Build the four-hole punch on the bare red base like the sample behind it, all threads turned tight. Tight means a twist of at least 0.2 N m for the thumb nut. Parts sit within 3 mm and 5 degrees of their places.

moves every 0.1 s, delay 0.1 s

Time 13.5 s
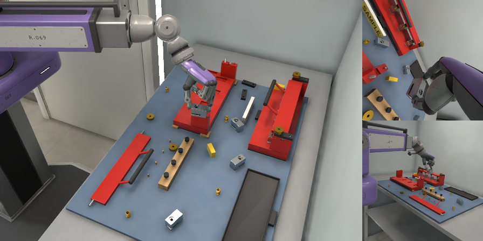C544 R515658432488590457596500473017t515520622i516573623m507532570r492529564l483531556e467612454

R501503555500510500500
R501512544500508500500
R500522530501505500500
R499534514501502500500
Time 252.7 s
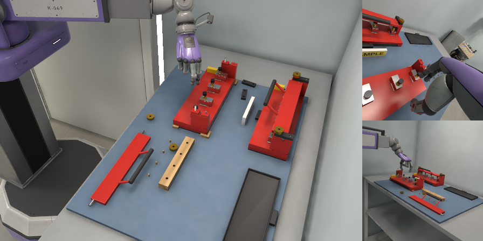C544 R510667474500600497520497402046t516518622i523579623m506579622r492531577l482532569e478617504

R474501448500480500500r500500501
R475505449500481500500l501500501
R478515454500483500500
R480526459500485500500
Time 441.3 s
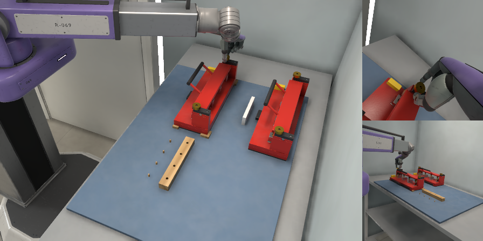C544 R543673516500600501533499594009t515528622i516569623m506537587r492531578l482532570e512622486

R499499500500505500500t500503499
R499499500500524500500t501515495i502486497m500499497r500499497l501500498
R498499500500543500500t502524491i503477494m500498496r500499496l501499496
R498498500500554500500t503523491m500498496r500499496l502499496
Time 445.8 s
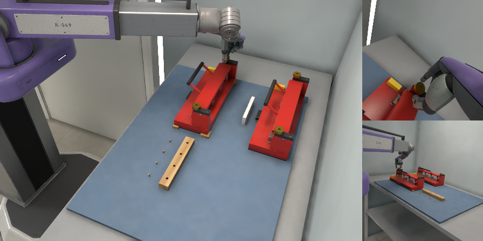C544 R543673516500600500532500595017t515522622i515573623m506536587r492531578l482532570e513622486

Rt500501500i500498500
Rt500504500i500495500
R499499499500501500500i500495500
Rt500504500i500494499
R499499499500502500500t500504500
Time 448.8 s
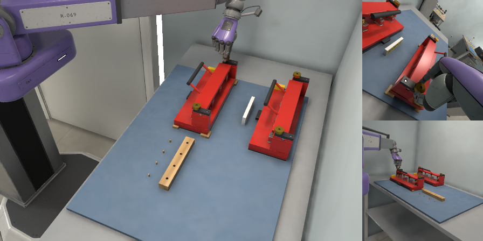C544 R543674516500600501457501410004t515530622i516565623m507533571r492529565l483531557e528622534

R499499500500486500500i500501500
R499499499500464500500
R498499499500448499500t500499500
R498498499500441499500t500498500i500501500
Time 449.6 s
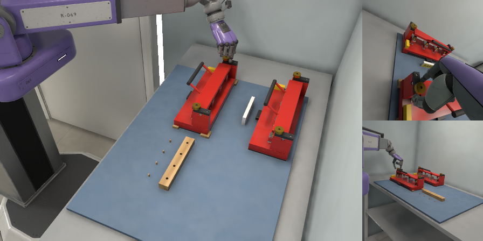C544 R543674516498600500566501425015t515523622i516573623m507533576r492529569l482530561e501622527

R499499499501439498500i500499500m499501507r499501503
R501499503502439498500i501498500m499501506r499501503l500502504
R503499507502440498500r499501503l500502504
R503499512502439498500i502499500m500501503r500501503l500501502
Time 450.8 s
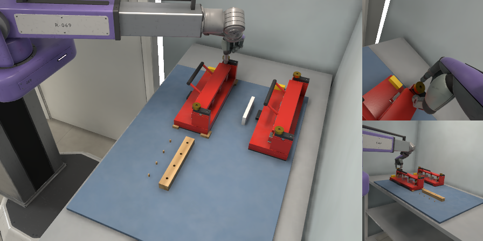C544 R543674516500600500519500598017t515522622i515573623m506536587r491531578l482532571e516622486

hold
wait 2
R498499500
hold
R498499500
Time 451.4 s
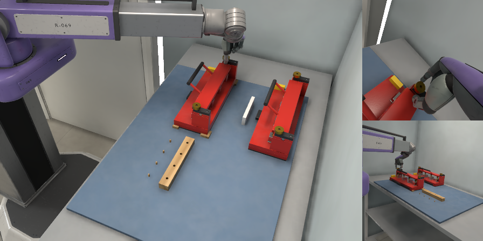C544 R543674516499600501519499598017t515522622i515573623m506536587r491531578l482532571e517622485

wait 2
Rt500501500i500499500
R499498500500501499500t500505500i500495500
R499498500500502499500
Rt500504500i500494500
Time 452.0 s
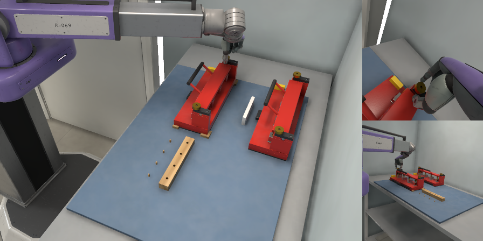C544 R543674516500600501519499598015t515524622i515571623m506536587r491531578l482532571e516622486

R499498500500501500500t500504500i500494499
R499499500500501500500t500504500i501494499
R499499499500502500500t500504500i500501500
Rt500506498i500495499m500500499r500500499
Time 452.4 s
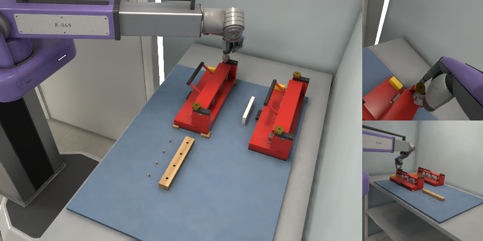C544 R543674516500600501521500598007t515528622i515566623m506536587r491531578l482532571e516622486

R499498499500501500500t502518493i503481495m500499496r500499496l501500497
R499499500500504500500t503528487i505468489m500498496l502499496
R499499500500521500500t504530485i506466487m500498496r500499496
R498499500500538500500m500498496r500499496l502499496
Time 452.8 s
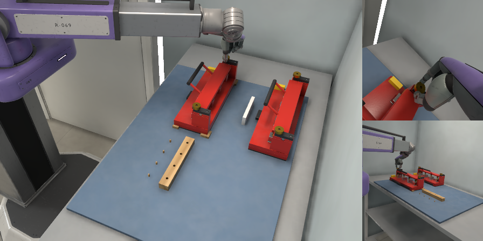C544 R543674516500600500524500597004t516531621i516565623m506535584r492531576l482532568e515622486

R497498500500547500500t504530485m500498496r500499496l501499496
R498499500500549500500m500499496r500499496l501499496
R498499500500550500500t506530486m500499496r500499496l501499496
R499498500499547499500m500499496r500499496l501500497
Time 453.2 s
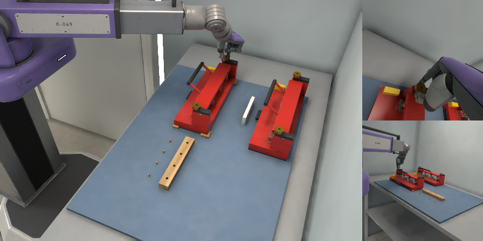C544 R543674516499600501574500567002t513531621i516564623m506533579r492530572l483530563e500622491

R499498500499530499500m501499496r500499496l501500497
R499498500499513499500t507530486m501499496r500499496
hold
Rt507530485m500500497r500500496l500501499
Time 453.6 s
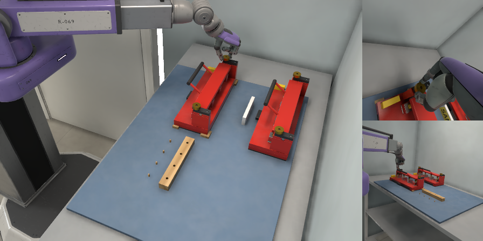C544 R543674516500600501596500528002t513531621i516564623m507532574r492528568l484530559e493622499

hold
R499499499500510500500
R498499499500529501500t507530485m500501498r500501497l500501500
R498499500500544501500
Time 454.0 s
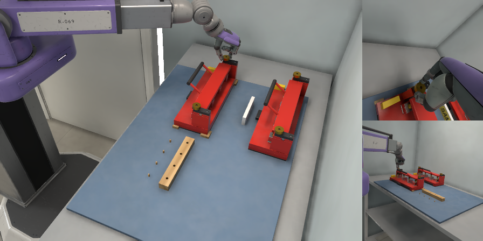C544 R543674516500600501597500524002t514531621i516564623m507532571r492528565l483531557e492622500

R499499501499549500500
R499498500499540500500
R499498500499522500500t508529486
hold
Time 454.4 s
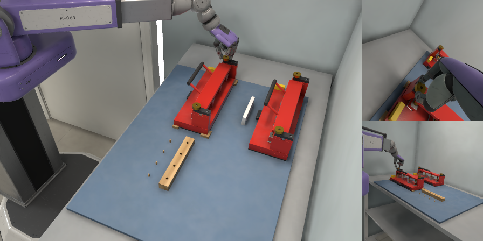C544 R543674516500600501594500465002t513531621i516565623m507533570r492529564l483531557e492622514

R498499499500501500500
Rt510530485
hold
R499498500500502500500
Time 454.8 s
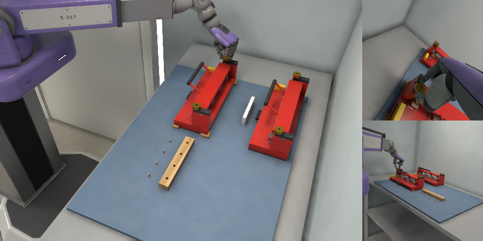C544 R543674516500600501591500459002t513531621i517565623m507533570r492529564l483531557e492622516

R499499500500514501500
R499499500500527501500
R499499500500534501500
R499499500500534500500t511530485
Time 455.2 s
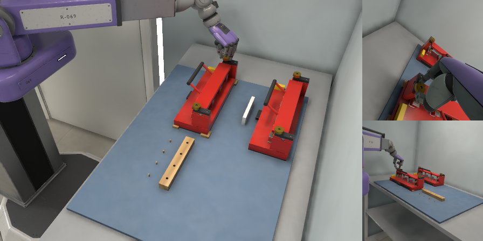C544 R543674516500600501583501444002t513531621i517564623m507533570r492529564l483531557e494622520

R498498500499522500500
hold
R498499499500502501500
hold
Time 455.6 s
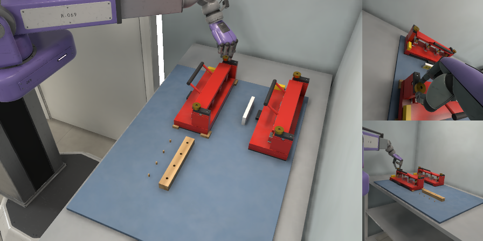C544 R543674516501600500562500421002t512531621i517565623m507533570r492529564l483531557e499622526

hold
R499499500500515500500t514530485
R499499500500527500500
R499499500500522501500
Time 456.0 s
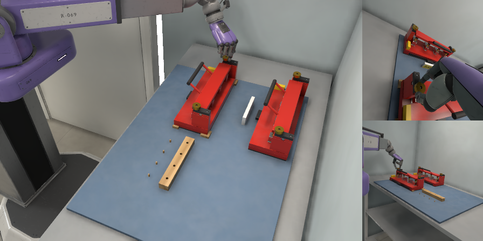C544 R543674516500600501556500417002t513531621i517565623m507533570r492529564l483531557e501622527

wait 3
Rt515531485
hold
hold
Rt509516494i501483495r500500499
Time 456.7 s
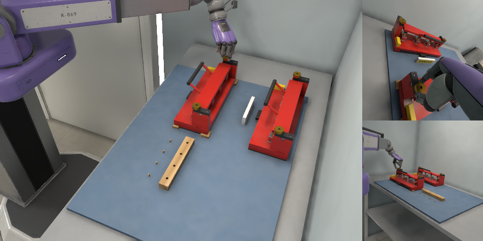C544 R543674516500600500540501408002t513531621i517565623m507533570r492529564l483531557e505622530

R499499500500500500500t500501500i500501500r500499500l501500500
Rt500499500r499500500l500500499
R499498500500501500500r500501500l499500500
R499493499t501499500i500499500r500501500l500500501
R499487499i500500499l500500501
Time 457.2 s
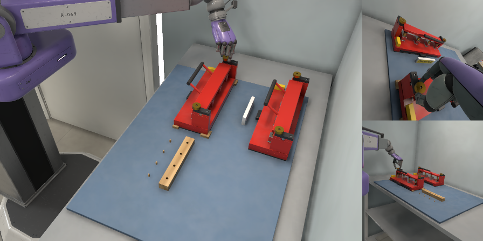C544 R543674517499600500540500408006t512529621i518568623m507533570r492529564l482531556e505622531

R499484499t501495499i500504500m500500501
R499485500t502490500i499510500m500501508r500499505l500500506
R499490499t502492500i498508500m499502509r499500505l500500509
R499496499i498504500m499502509l500501510
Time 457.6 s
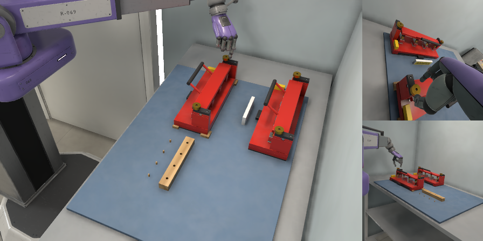C544 R543668517499600500540501408016t514522621i517574623m507533574r492529567l482531560e505617531

Rt501499501i499500500m499502508r499500503l500501505
Ri499498500m500501503r500501503
Rm500501503r500501503l501501502
R499494500i499500500m500501503r500501503l501501502
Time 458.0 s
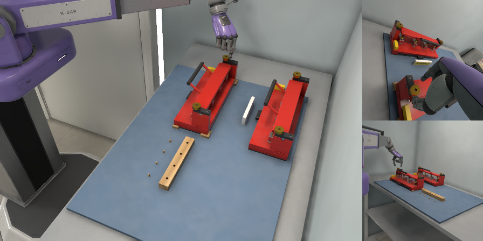C544 R543668516499600500540500408020t515520622i515575623m506535582r492530573l481532566e505617530

R499486500m500501504r500501503l500501502
R499474499r499501503l500501502
R499463499r499501503
R499461499
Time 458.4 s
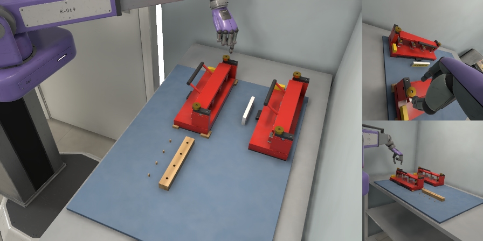C544 R543661516500600500540500408020t515520622i515576623m506536586r491531576l481533568e505612531

R499468499r500500501l501500501
R499480499
R499491499l501500502
Rl500500501
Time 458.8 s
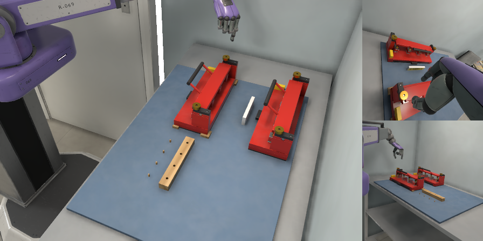C544 R543650516499600500540501408020t515520622i515576623m506536586r491532578l482533569e505602530

hold
Rl500500501
hold
hold
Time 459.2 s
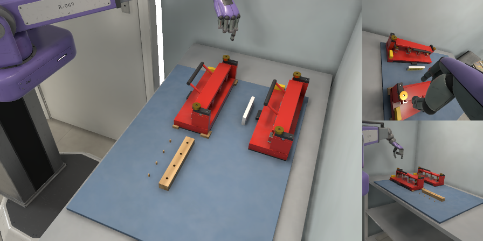C544 R543650516499600500540500408020t515520622i515576623m506536586r491531579l482533570e505601530

hold
hold
hold
hold
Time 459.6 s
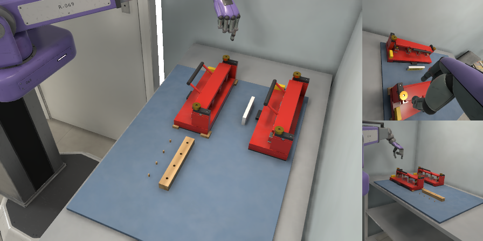C544 R543650516499600500540500408020t515520622i515576623m506536586r491531579l482533570e505601530

done
